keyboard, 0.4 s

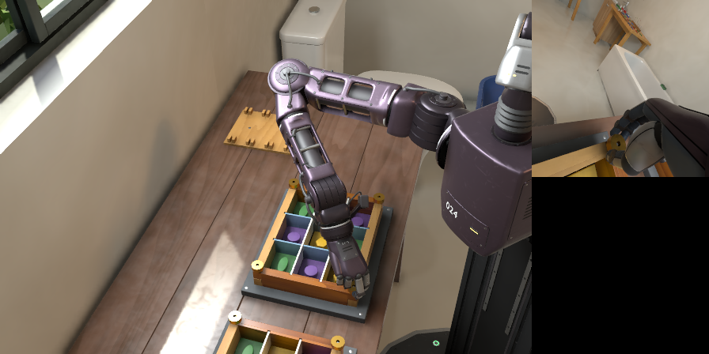R 108 999 767, 1 100 0, 36 0 -93, 16, tips 12 25 104, 21 51 105, 5 56 105, -9 36 47, -18 35 42. Base. Camera 1076, -5 67 74, 100 7 0

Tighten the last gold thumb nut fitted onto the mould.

> e2 x15
